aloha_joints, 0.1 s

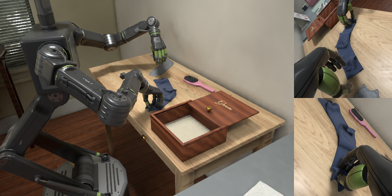R joints 67 49 -88 122 -140 58 -130, 424 -99 14, 1 1 -100, 83 55 1, 9, tips 16 39 121, 21 61 124, 4 66 124, -13 64 122, -28 66 109. L joints 56 36 -32 77 87 -98 -59, 523 221 113, -1 0 -100, -5 100 0, 45, tips 15 -17 124, 21 -77 125, 4 -77 125, -13 -77 122, -28 -79 109. Torso joints 354. Base. Camera 252 -1089 647, 13 85 -51, 98 -18 -6
[0.984, 0.625, -0.564, 1.337, 1.515, -1.704, -1.022, 0.47, 0.015, -0.017, 0.124, 0.021, -0.077, 0.125, 0.004, -0.077, 0.125, -0.013, -0.077, 0.122, -0.028, -0.079, 0.109, 1.163, 0.855, -1.544, 2.138, -2.439, 1.009, -2.264, 0.09, 0.016, 0.039, 0.121, 0.021, 0.061, 0.124, 0.004, 0.066, 0.124, -0.013, 0.064, 0.122, -0.028, 0.066, 0.109, 0.354, 0.000, 0.000, 0.000]

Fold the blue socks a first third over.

[0.984, 0.625, -0.564, 1.336, 1.515, -1.704, -1.022, 0.47, 0.015, -0.016, 0.124, 0.021, -0.077, 0.125, 0.004, -0.077, 0.125, -0.013, -0.077, 0.122, -0.028, -0.079, 0.109, 1.161, 0.848, -1.546, 2.127, -2.437, 1.007, -2.268, 0.02, 0.016, 0.043, 0.120, 0.021, 0.057, 0.123, 0.004, 0.063, 0.124, -0.013, 0.062, 0.122, -0.028, 0.064, 0.109, 0.354, 0.000, 0.000, 0.000]
